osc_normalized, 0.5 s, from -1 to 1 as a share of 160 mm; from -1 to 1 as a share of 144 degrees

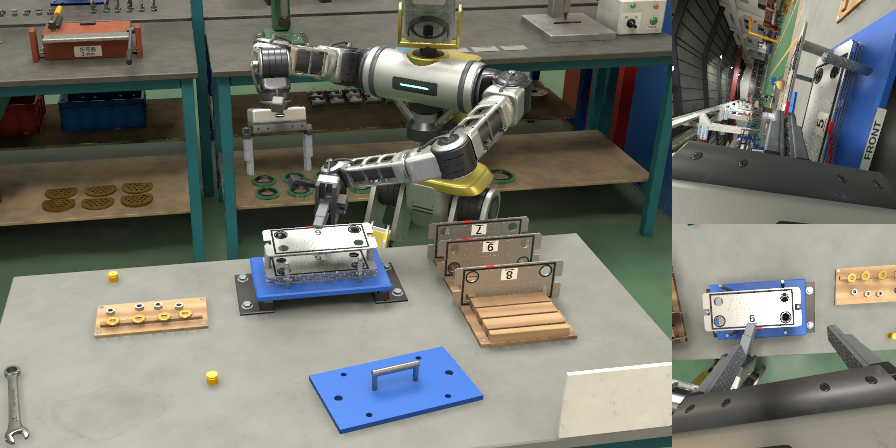R 608 -74 265, 22 17 -96, 74 -67 5, 110. L 568 -6 127, 94 32 -14, -11 -9 -99, 3. Base. Camera 2045 847 1002, -78 -43 -45, -48 88 1

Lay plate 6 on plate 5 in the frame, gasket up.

[0.000, 0.000, 0.000, 0.000, 0.000, 0.000, -1.00, 0.003, -0.002, -0.237, 0.001, 0.000, 0.002, 1.00, 0.000, 0.000, 0.000]
